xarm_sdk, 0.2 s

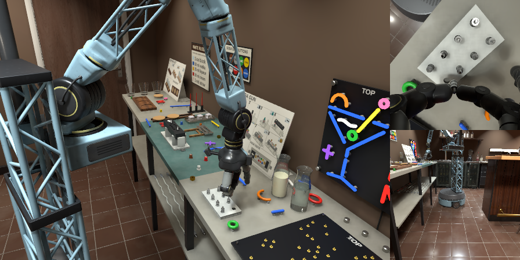R 429 -335 974, 1 -1 -100, 93 37 1, 5, tips 0 -16 158, 30 95 176, 0 12 160, -30 95 176. Base. Camera -242 -886 1554, 62 69 -37, 74 -67 0
arm.set_servo_cartesian([428.9, -334.8, 973.9, 179.7, 0.5, 111.9])
arm.set_gripper_position(25)
arm.move_thumb(0.0, -16.1, 157.7)
arm.move_index(30.3, 95.3, 176.0)
arm.move_middle(0.0, 11.7, 159.9)
arm.move_ring(-30.3, 94.8, 175.9)
base.move(0.0, 0.0, 0.0)

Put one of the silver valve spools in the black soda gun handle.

arm.set_servo_cartesian([448.1, -282.1, 985.8, 179.9, 0.0, 109.4])
arm.set_gripper_position(0)
arm.move_thumb(0.0, -12.3, 155.6)
arm.move_index(30.3, 95.4, 175.9)
arm.move_middle(0.0, 7.4, 158.0)
arm.move_ring(-30.3, 94.9, 175.8)
